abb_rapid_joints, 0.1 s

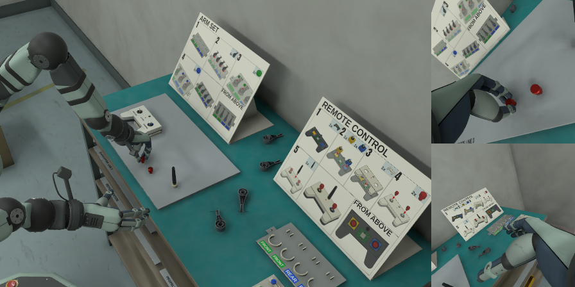R joints 144 58 45 134 28 28 34, 511 -129 263, 41 82 -40, 86 -50 -13, 81, tips 13 -10 103, 18 89 104, 3 90 105, -11 90 102. L joints 134 -10 2 119 26 2 59, 474 267 34, -3 -2 -100, -60 -80 3, 10, tips 12 -26 104, 20 -49 106, 6 -49 105, -8 -34 54. Torso joints 686. Base. Camera 715 -875 1099, -1 75 -66, 100 1 0
T_ROB_R: MoveAbsJ [144.0,57.6,45.4,134.3,28.3,28.3,34.2], vmax, fine, tool0;
T_ROB_R: g_MoveTo 80.6;
T_ROB_R: Set_thumb [12.5,-10.3,103.3];
T_ROB_R: Set_index [17.8,89.0,104.3];
T_ROB_R: Set_middle [3.3,89.6,105.3];
T_ROB_R: Set_ring [-10.6,89.9,102.2];
T_ROB_L: MoveAbsJ [134.1,-9.6,2.5,118.6,26.2,2.1,59.0], vmax, fine, tool0;
T_ROB_L: g_MoveTo 10.4;
T_ROB_L: Set_thumb [12.3,-26.0,104.3];
T_ROB_L: Set_index [20.1,-48.7,105.5];
T_ROB_L: Set_middle [5.6,-49.4,104.8];
T_ROB_L: Set_ring [-8.3,-33.7,54.2];
Set_torso [686.5];
Set_base [0.0,0.0,0.0];

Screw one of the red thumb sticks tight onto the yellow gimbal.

T_ROB_R: MoveAbsJ [144.0,57.6,45.4,134.4,28.3,28.3,34.2], vmax, fine, tool0;
T_ROB_L: MoveAbsJ [136.5,-9.4,2.6,119.3,26.0,0.8,58.1], vmax, fine, tool0;
T_ROB_L: g_MoveTo 0.0;
T_ROB_L: Set_thumb [12.7,-31.5,102.9];
T_ROB_L: Set_index [20.0,-46.1,104.6];
T_ROB_L: Set_middle [5.6,-47.4,104.9];
T_ROB_L: Set_ring [-8.3,-33.7,52.9];
